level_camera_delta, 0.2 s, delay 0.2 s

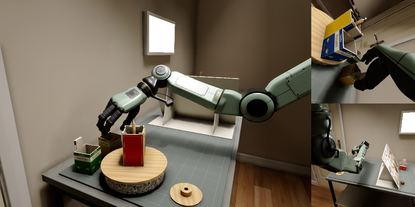R -148 263 645, -51 86 9, -54 -24 -80, 76, tips 19 8 149, 31 103 150, 8 103 150, -14 48 80. Base. Camera 375, 0 26 97, 100 0 0

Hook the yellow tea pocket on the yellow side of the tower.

R495518501500500500496t500504500i500499500m500497500r500500500 B500500500
